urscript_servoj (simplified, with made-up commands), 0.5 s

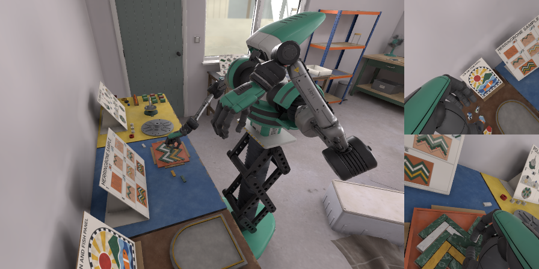R joints 10 57 -47 111 -1 -63 98, 423 -279 47, 17 8 -98, 84 -54 10, 4, tips 17 33 107, 19 59 108, 7 45 63, -10 42 56, -22 42 51. L joints 69 74 -19 114 85 -105 26, 387 339 550, 0 0 -100, -99 11 0, 35, tips 15 -22 124, 21 -71 126, 4 -72 125, -12 -73 121, -28 -74 109. Torso joints 385. Base. Camera 633 751 837, -31 -78 -55, -94 35 3
right: servoj([0.1666, 0.9951, -0.8222, 1.9420, -0.0140, -1.0931, 1.7107])
right: rq_move(245)
right: set_thumb([0.017, 0.033, 0.107])
right: set_index([0.019, 0.059, 0.108])
right: set_middle([0.007, 0.045, 0.063])
right: set_ring([-0.010, 0.042, 0.056])
right: set_little([-0.022, 0.042, 0.051])
left: servoj([1.1993, 1.2836, -0.3400, 1.9968, 1.4872, -1.8351, 0.4600])
left: rq_move(162)
left: set_thumb([0.015, -0.022, 0.124])
left: set_index([0.021, -0.071, 0.126])
left: set_middle([0.004, -0.072, 0.125])
left: set_ring([-0.012, -0.073, 0.121])
left: set_little([-0.028, -0.074, 0.109])
set_torso([0.385])
set_base([0.000, 0.000, 0.0000])

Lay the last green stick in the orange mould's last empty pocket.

right: servoj([-0.0107, 1.2248, -0.7764, 1.9597, -0.0627, -1.0546, 2.0145])
right: rq_move(255)
right: set_thumb([0.017, 0.038, 0.104])
right: set_index([0.019, 0.053, 0.105])
right: set_ring([-0.011, 0.043, 0.056])
right: set_little([-0.022, 0.042, 0.050])
left: servoj([1.1945, 1.2863, -0.3397, 1.9976, 1.4870, -1.8312, 0.4588])
left: rq_move(161)
left: set_middle([0.004, -0.071, 0.126])
left: set_ring([-0.012, -0.072, 0.122])
left: set_little([-0.028, -0.075, 0.109])
